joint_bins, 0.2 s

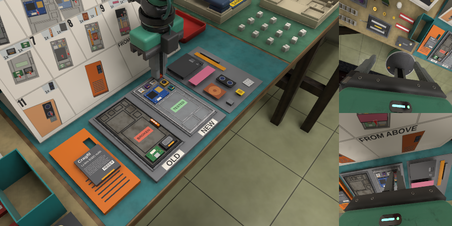R joints 90 54 -96 107 -91 84 -113, 565 -281 41, 0 1 -100, -24 -97 -1, 8. L joints 103 45 -81 113 -74 103 -109, 499 183 234, 0 0 -100, 0 -100 0, 110. Torso joints 530. Camera 306 128 467, 31 -56 -77, -87 -49 1

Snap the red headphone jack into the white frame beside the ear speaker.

128 129 127 129 128 127 128 19 128 128 128 128 128 128 128 255 128
